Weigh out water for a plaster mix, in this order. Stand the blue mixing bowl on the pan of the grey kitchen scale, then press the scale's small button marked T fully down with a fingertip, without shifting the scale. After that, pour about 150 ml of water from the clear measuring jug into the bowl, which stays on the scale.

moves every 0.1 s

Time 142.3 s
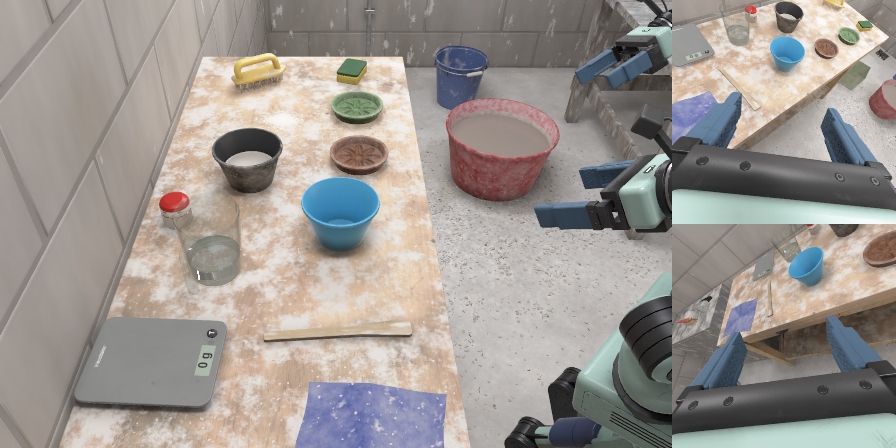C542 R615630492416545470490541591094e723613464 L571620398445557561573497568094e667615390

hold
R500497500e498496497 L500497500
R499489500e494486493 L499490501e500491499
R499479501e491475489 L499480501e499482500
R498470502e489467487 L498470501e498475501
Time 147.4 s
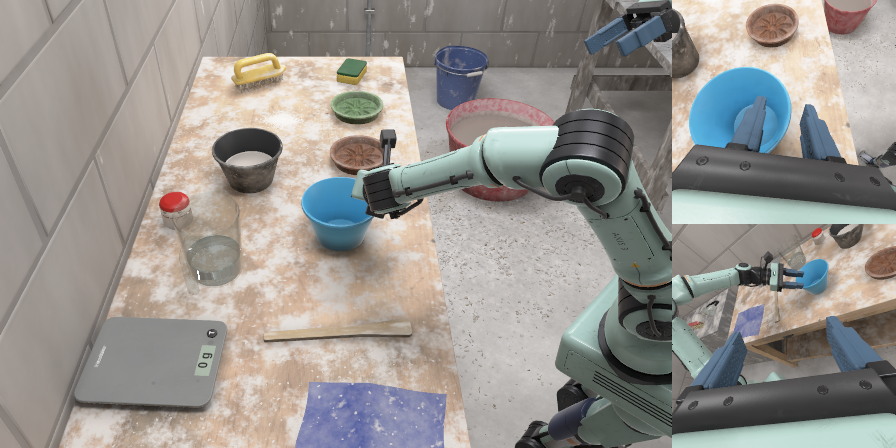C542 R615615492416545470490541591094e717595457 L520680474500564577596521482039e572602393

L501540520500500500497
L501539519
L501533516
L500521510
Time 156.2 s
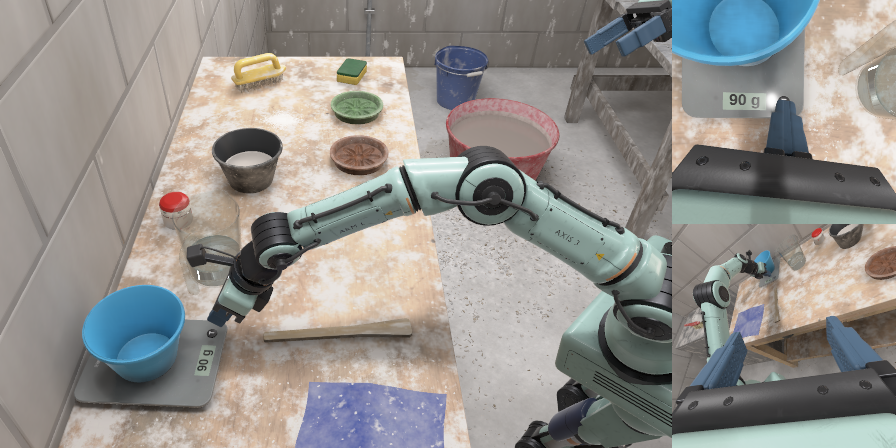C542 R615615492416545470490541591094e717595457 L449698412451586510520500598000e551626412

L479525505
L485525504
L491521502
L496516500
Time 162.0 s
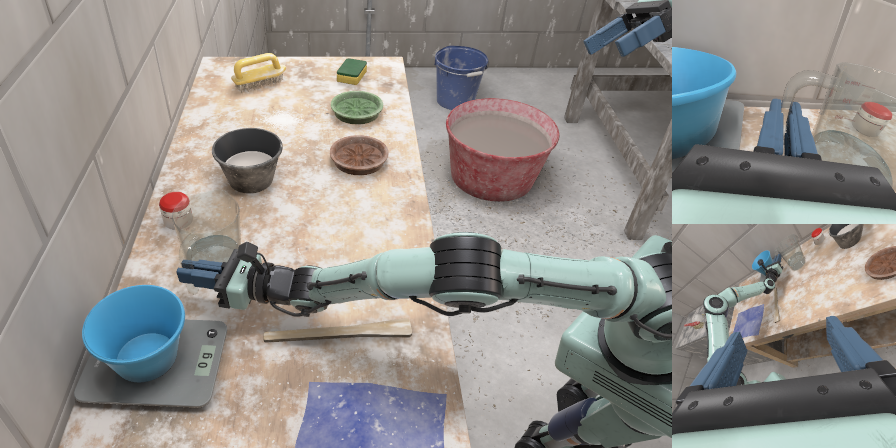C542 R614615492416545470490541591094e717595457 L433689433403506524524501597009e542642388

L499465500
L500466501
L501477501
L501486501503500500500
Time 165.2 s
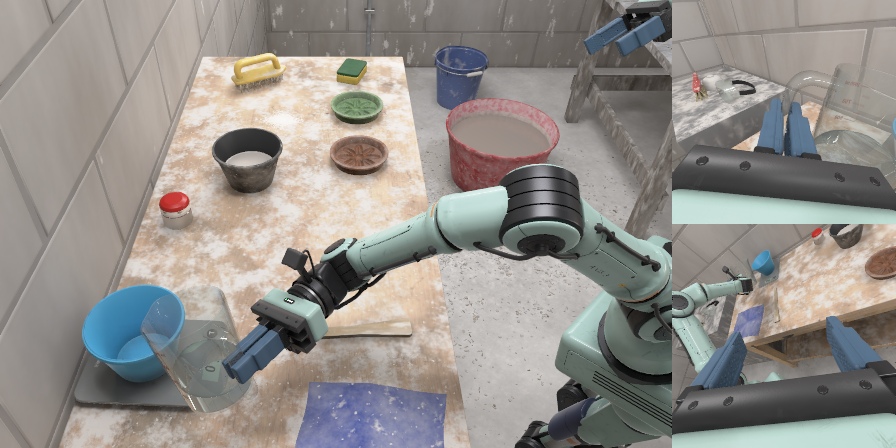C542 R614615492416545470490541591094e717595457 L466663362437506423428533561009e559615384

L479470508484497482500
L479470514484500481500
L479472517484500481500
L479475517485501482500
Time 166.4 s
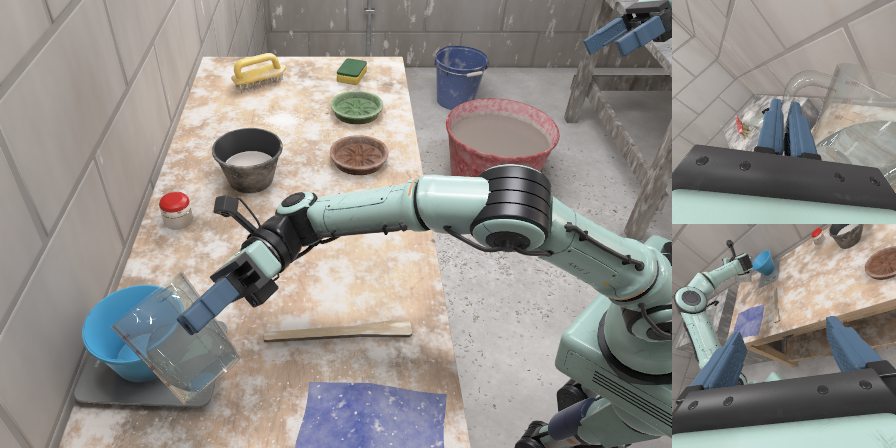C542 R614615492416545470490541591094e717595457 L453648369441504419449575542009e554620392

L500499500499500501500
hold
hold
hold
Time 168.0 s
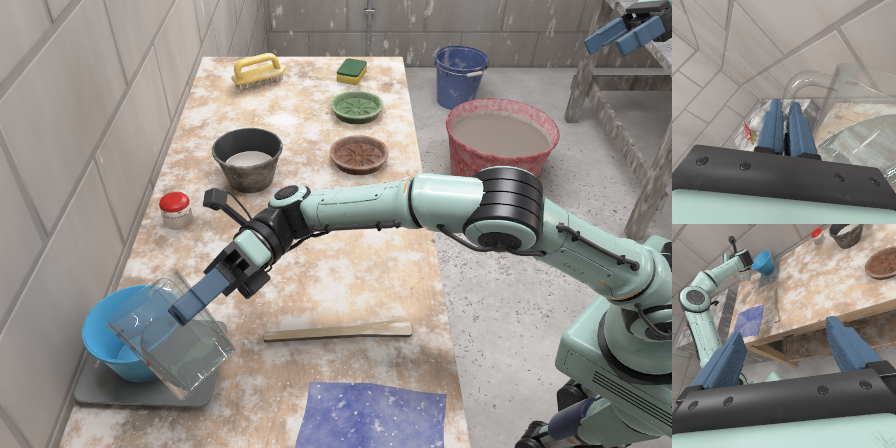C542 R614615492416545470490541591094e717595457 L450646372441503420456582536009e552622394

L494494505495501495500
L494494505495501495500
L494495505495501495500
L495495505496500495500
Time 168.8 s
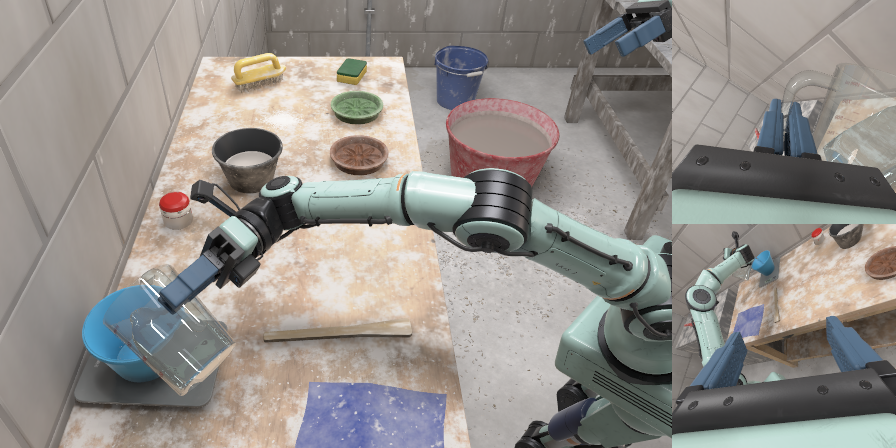C542 R614615492416545470490541591094e717595457 L446643375441502420466590528009e550625397

L496497504497500497500
L497497503498500497500
L497496503497500497500
L497497503498500497500
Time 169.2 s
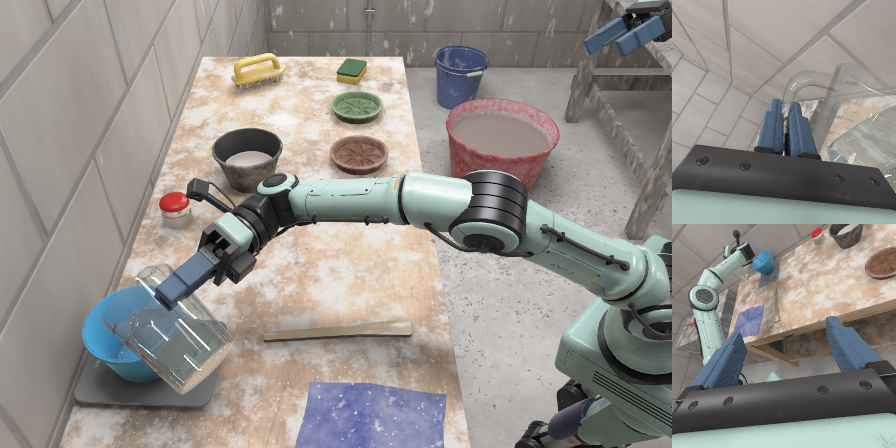C542 R614615492416545470490541591094e717595457 L445643376441502419469592525009e549626398

L497497503498500498500
L497497502498500498500
L498497502498500498500
L498497502
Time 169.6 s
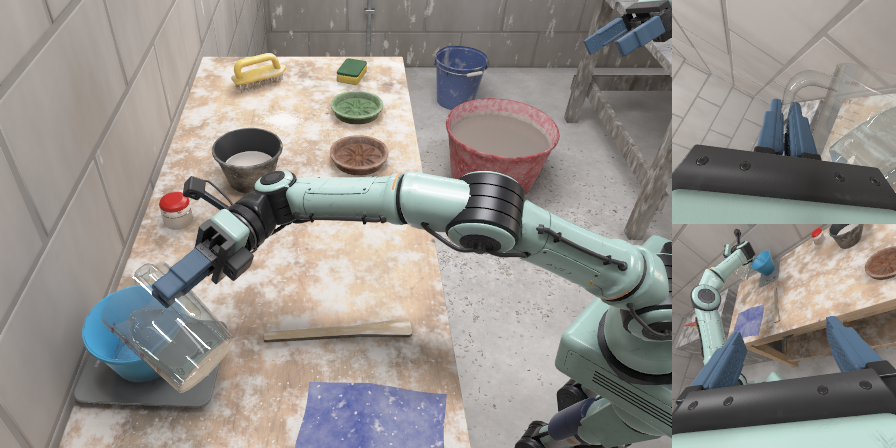C542 R614615492416545470490541591094e717595457 L444642376441502419471593523009e548628399

L498497502499500499500
L498498501499500499500
L499498501499500499500
L499498501499500499500
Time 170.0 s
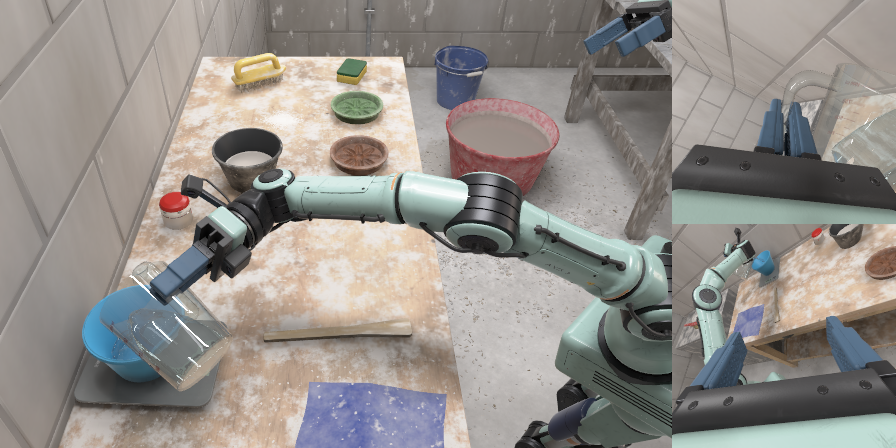C542 R614615492416545470490541591094e717595457 L444642377441502419473594522009e548628399

L500498501499500499500
hold
L500499501
hold
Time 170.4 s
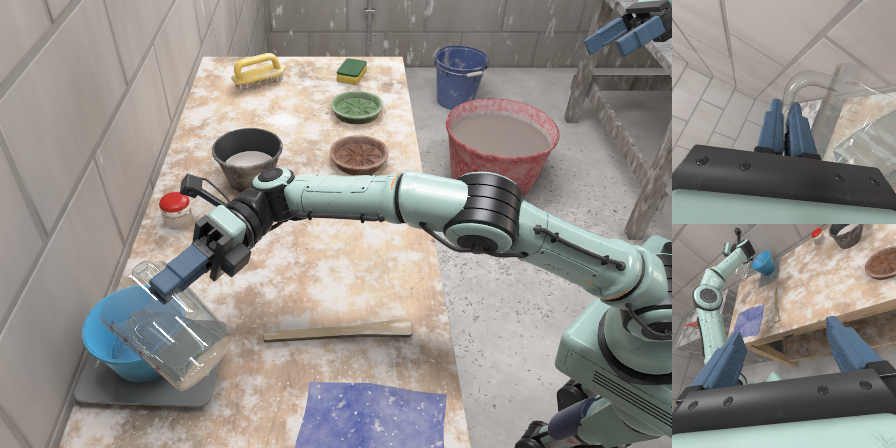C542 R615615492416545470490541591094e717595457 L443641377441502419474594521009e548628400

hold
L502501499501500502500
L505503496503500504500
L509505493506500508500
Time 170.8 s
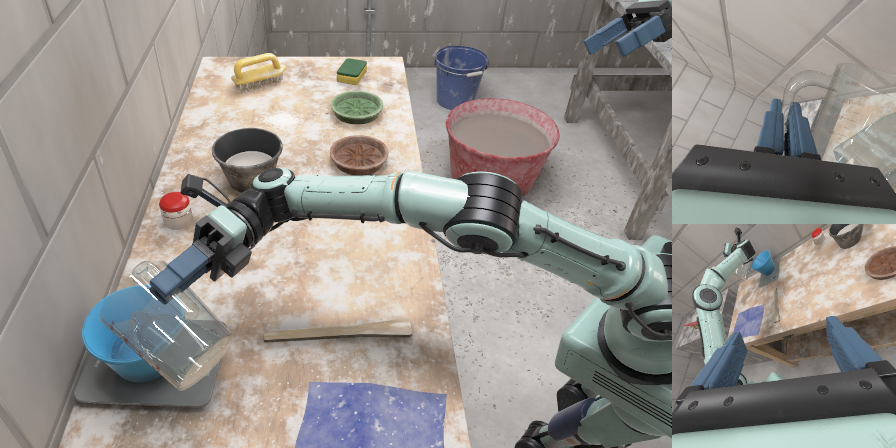C542 R614615492416545470490541591094e717595457 L444642377441502419472594522009e548628399

L513507489508500511500
L516509487511500514500
L518511486512500516500
L518511486513500516500
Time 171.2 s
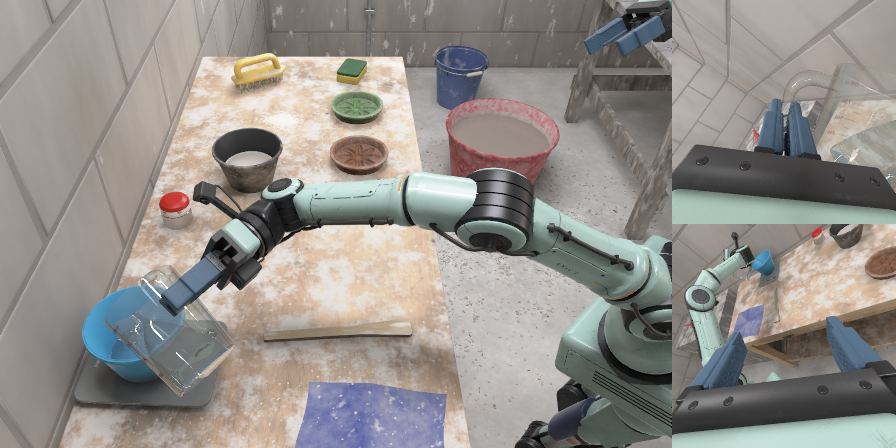C542 R615615492416545470490541591094e717595457 L448644374440502420461587532009e551624395

L517511487512499515500
L513509490509499511500
hold
hold
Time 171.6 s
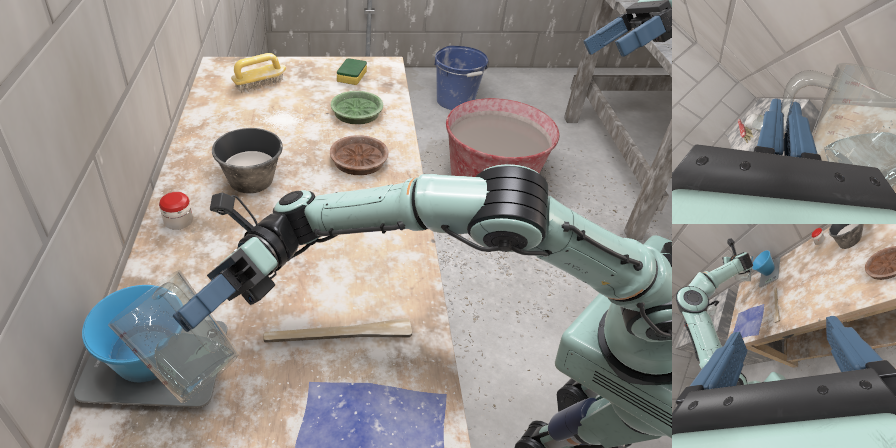C542 R615615492416545470490541591094e717595457 L452648370440503420450577540009e553620392

L502500499
L501500500501500501500
L501499500
hold
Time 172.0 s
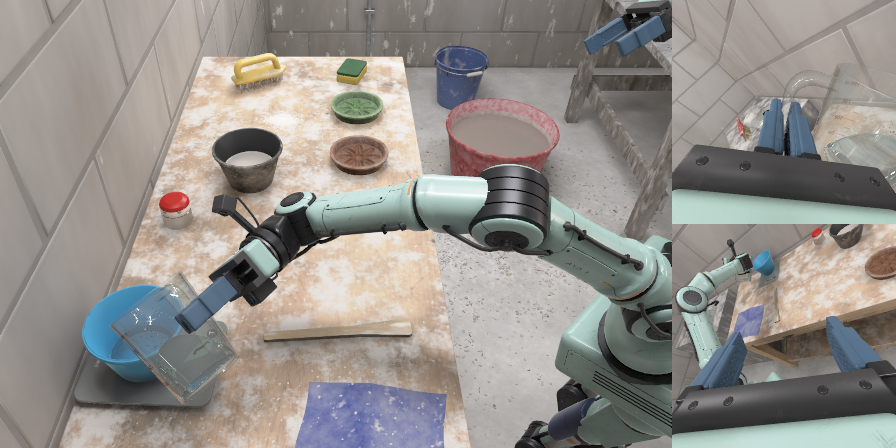C542 R615615492416545470490541591094e717595457 L452648370440504420450576541009e553620392

hold
hold
L503502498501500503500
L506504496503500505500
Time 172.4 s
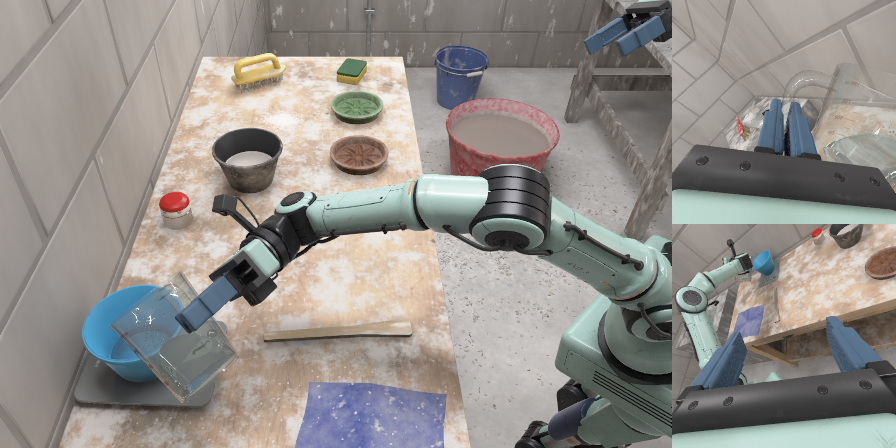C542 R615615492416545470490541591094e717595457 L452648370440504420449576541009e553620392

L510508492506500509500
L513511489509500512500
L517516487512500515500
L520519485514500518500
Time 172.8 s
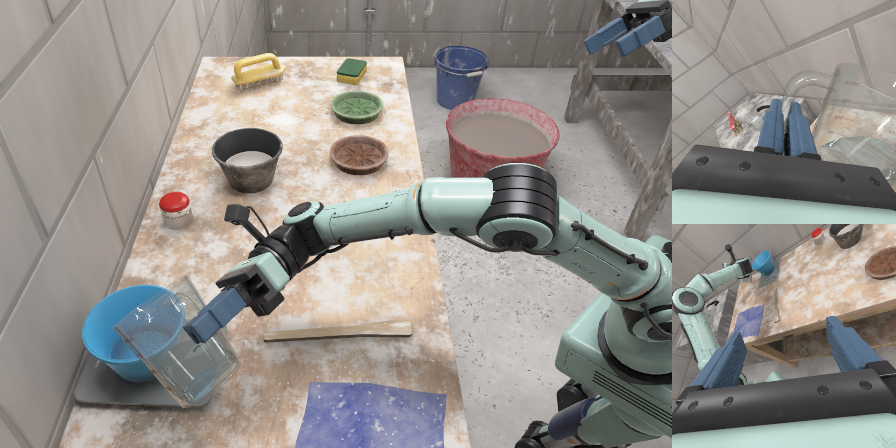C542 R615615492416545470490541591094e717595457 L456651367440504420442567547009e555618390

L522523483515500520500
L522526484516500520500
L522527487517501520500
L521527494517503519500
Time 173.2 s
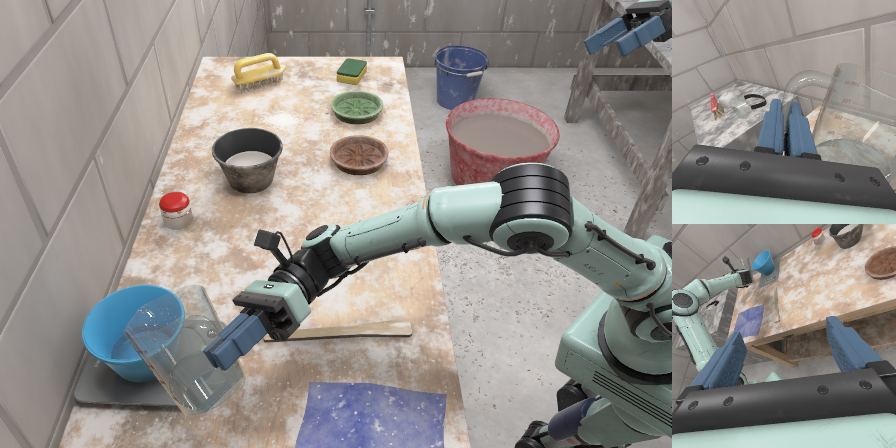C542 R615615492416545470490541591094e717595457 L462658362438504421431546556009e558616387

L520523508517508517500e510490490
L519517524515513515500e514486492
L518510537514518512500
L516505546513521510500
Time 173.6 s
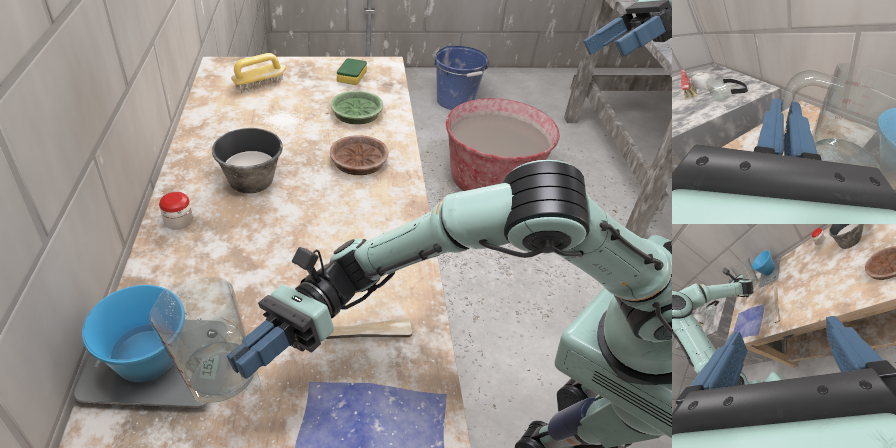C542 R614615492416545470490541591094e717595457 L468665367429506430433524570009e561612384

L514502551512522508500
L512501551510522507500
L508501539507517505500
hold
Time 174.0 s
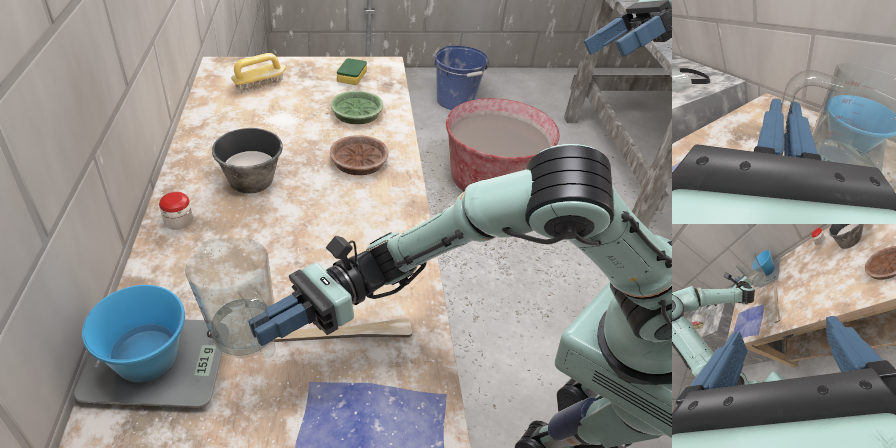C542 R615615492416545470490541591094e717595457 L472665381415507448449511585009e566607384

L501500510
hold
hold
hold
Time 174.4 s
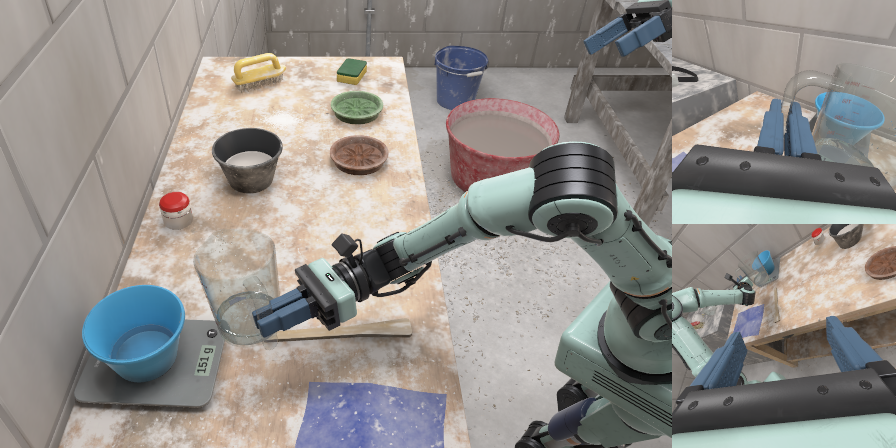C542 R615615492416545470490541591094e717595457 L472666384413507452452510587009e567607384

L501499500502500501500
hold
L499500509503504501500
L496501525504511503500
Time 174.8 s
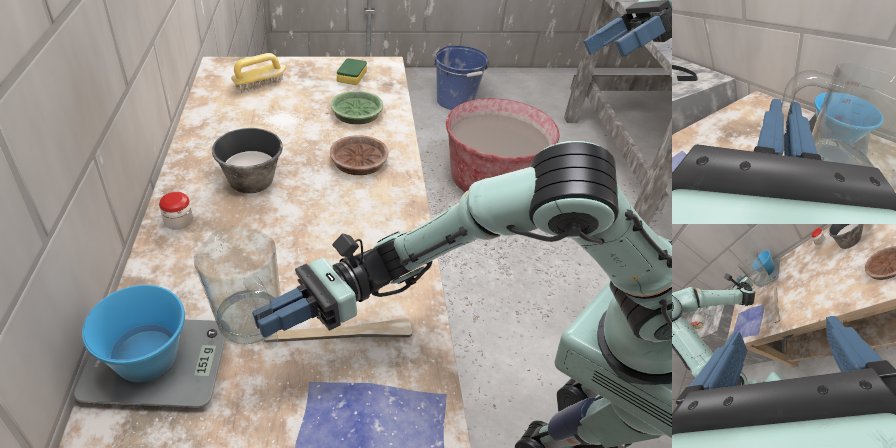C542 R615615492416545470490541591094e717595457 L472666384413508452453509588009e567607384

L489504542506518504500
L482507553507523504500
L472510558506525503500
L463512559505526503500
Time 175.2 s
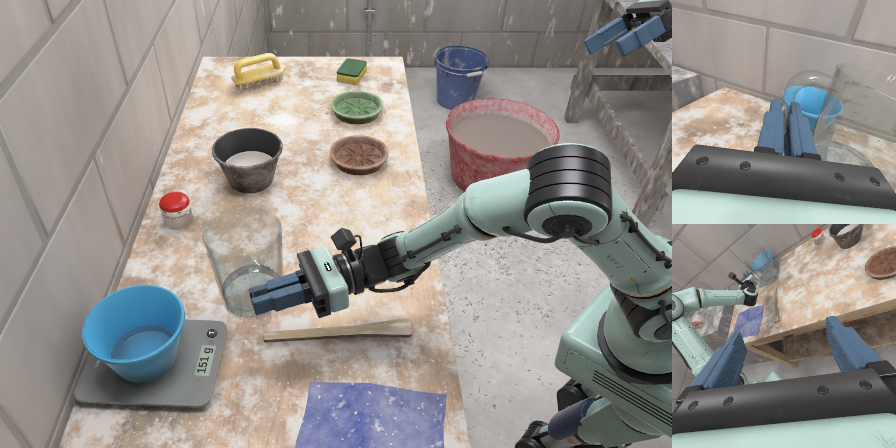C542 R615615492416545470490541591094e717595457 L468667397405507471471502596009e565608385

L454514559504525502500
L447516557504525502500
L443517555503524501500
L441517552502524501500
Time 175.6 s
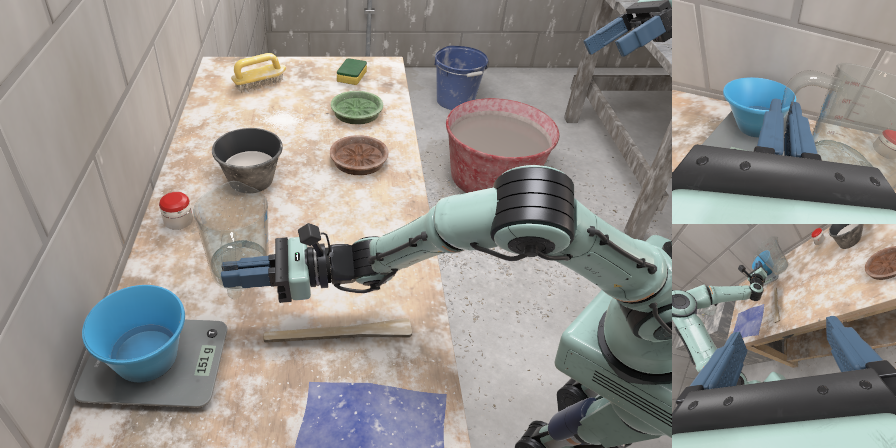C542 R615615492416545470490541591094e717595457 L453672415400505497496498600009e556617385

L442520550502523501500
L445524547501521501500
L455531539501517500500
L470538526501512500500
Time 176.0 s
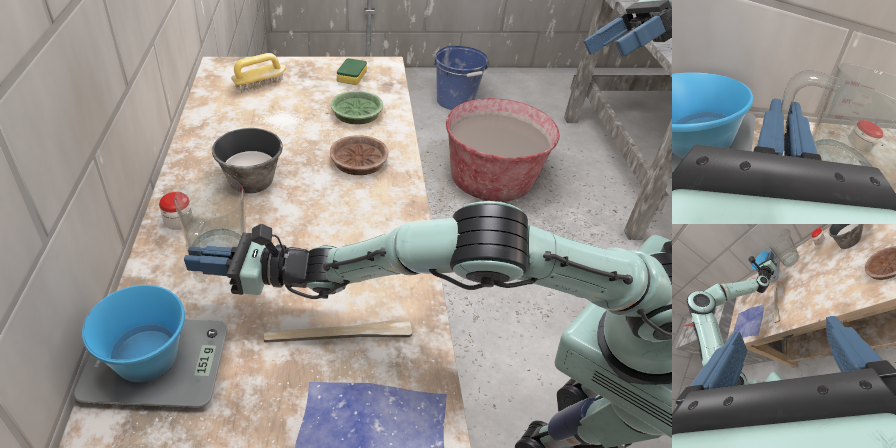C542 R615615492416545470490541591094e717595457 L437678430402505519519497598009e547632387

L484538513e483544496
L494533505e489535492
L498524500500501500521e493525492
hold
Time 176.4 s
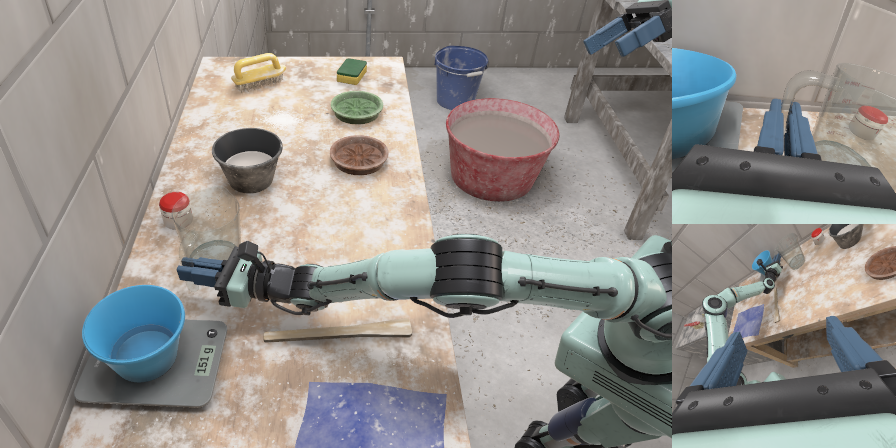C542 R615615492416545470490541591094e717595457 L433689434403505525524497597011e542644387

hold
L500504500
hold
hold
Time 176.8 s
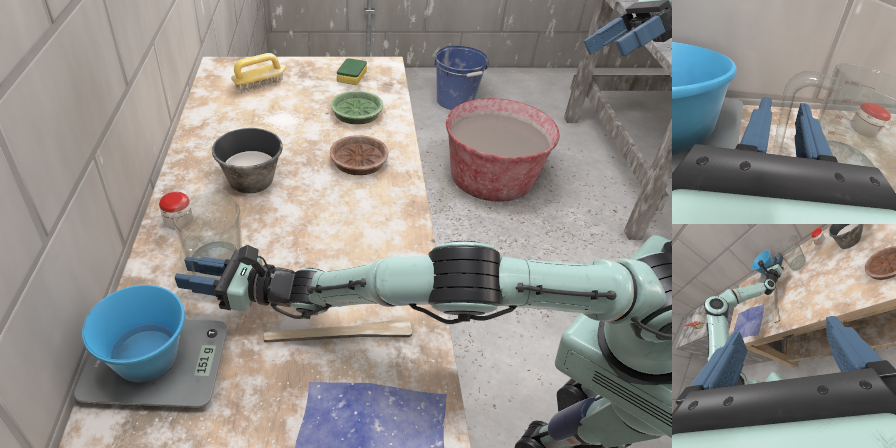C542 R615615492416545470490541591094e717595457 L433690433403505525525497597030e542645386

hold
hold
hold
L509500498
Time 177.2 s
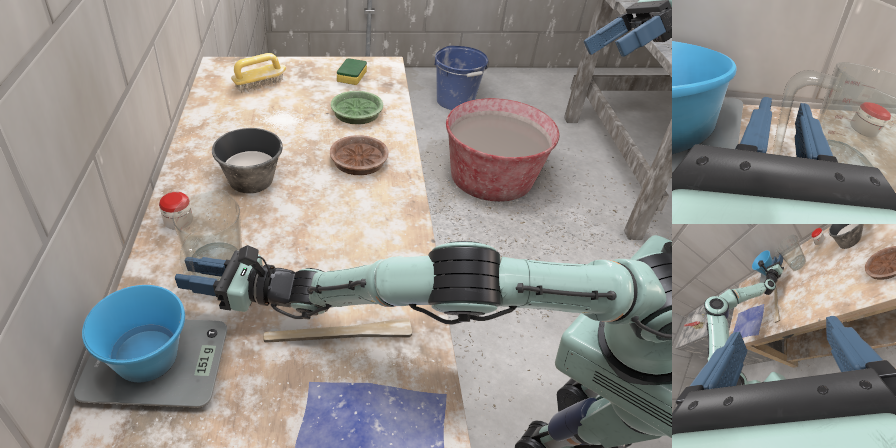C542 R615615492416545470490541591094e717595457 L433691433403505525525497597030e542645386

L519499495
L535498491
L547495488500500500536
L555487487
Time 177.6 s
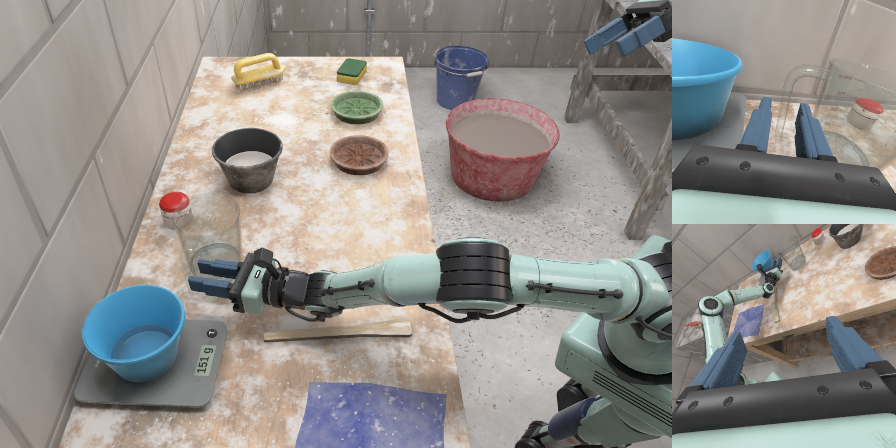C542 R615615492416545470490541591094e717595457 L441690431403505525525497597042e544640383

L556478487500500500540
L549473489500500500528
L539473491
L525480494
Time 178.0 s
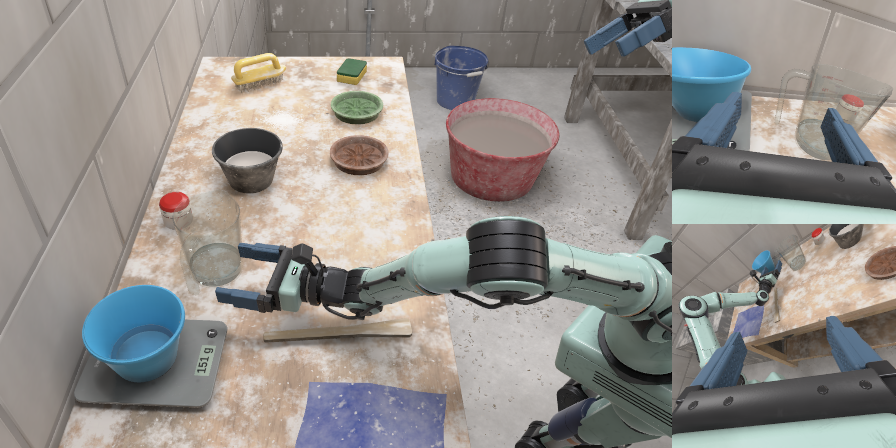C542 R615615492416545470490541591094e717595457 L456683428403505525524497597094e552627378

hold
hold
hold
hold
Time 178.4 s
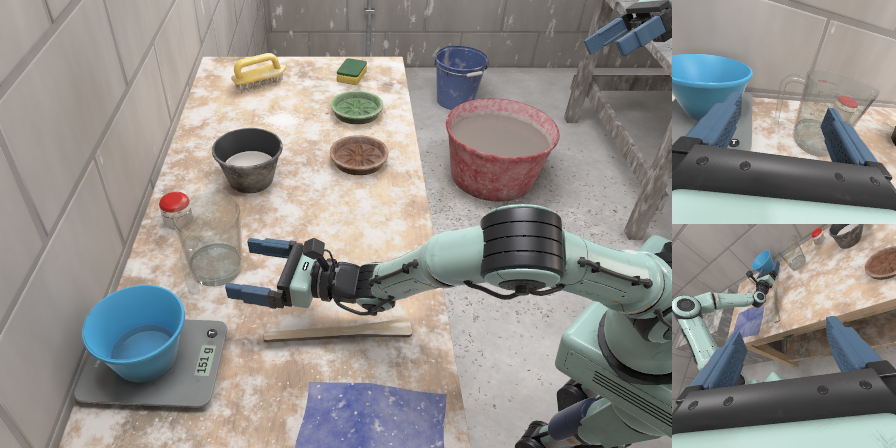C542 R615615492416545470490541591094e717595457 L459681427403505525524497597094e554623378

hold
hold
L500500500
hold
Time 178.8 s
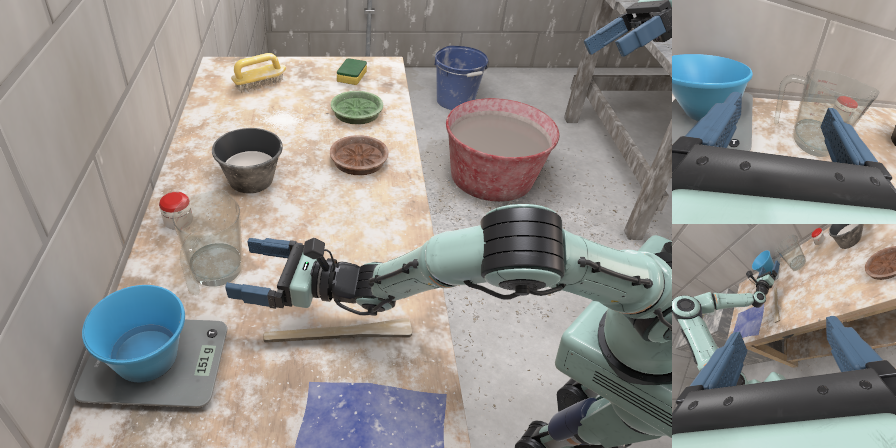C542 R615615492416545470490541591094e717595457 L459680427403505525524497597094e554623378

hold
hold
hold
hold
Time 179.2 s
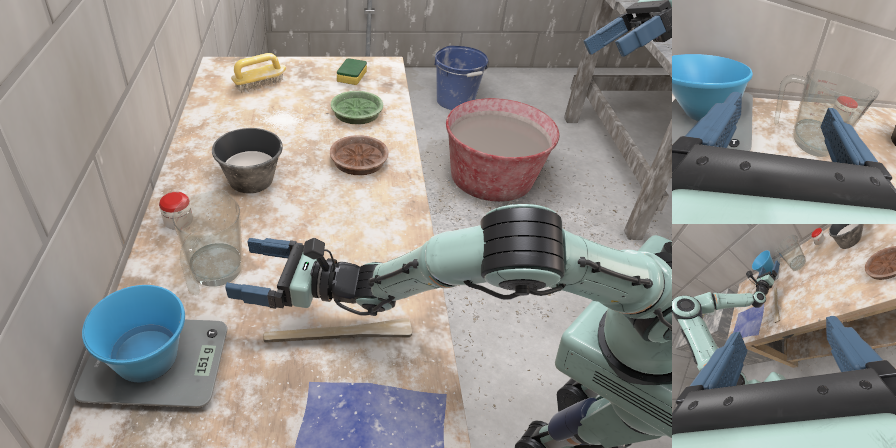C542 R615615492416545470490541591094e717595457 L459681427403505525524497597094e554623378

hold
hold
hold
hold
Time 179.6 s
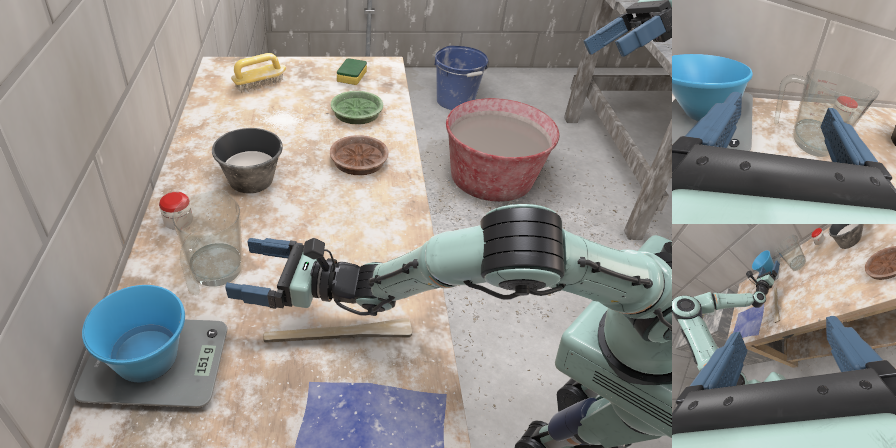C542 R615615492416545470490541591094e717595457 L459681427403505525524497597094e554623378

done
